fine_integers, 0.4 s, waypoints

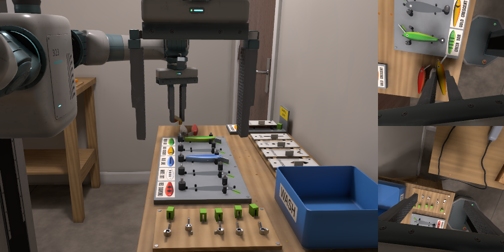R 449 -467 217, -1 0 -100, -100 -7 1, 128. L 427 183 55, 0 1 -100, -96 -29 0, 23. Base. Camera 427 -909 350, 4 96 -28, 100 -4 0
44856,-46710,21675,22962,-21348,-15,12800,42695,18299,5509,-25221,18676,84,2279,0,0,0

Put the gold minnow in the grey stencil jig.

44839,-46704,21643,22962,-21350,-13,12800,45965,11162,5525,-29121,11752,-2,1674,-1,9,-1
